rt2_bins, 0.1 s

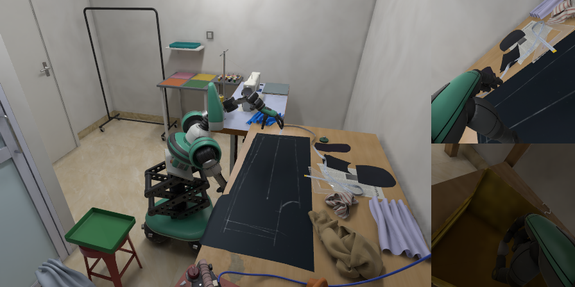R 684 -400 319, 1 0 -100, 96 -28 0, 13, tips 17 27 106, 17 66 108, 6 44 67, -10 41 60, -22 40 54. L 583 -160 980, 15 -9 -98, -85 50 -17, 96, tips 15 12 123, 21 -106 124, 4 -106 125, -13 -107 122, -28 -104 102. Base. Camera -69 -1518 1731, 18 84 -51, 98 -22 -1

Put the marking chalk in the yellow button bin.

0 128 128 125 128 128 128 228 128 128 128 128 128 128 128 128 128 128 128 128 128 128 128 128 128 128 128 128 128 0 128 128 128 128 128 128 128 128 128 128 128 128 128 128 128 128 128 128
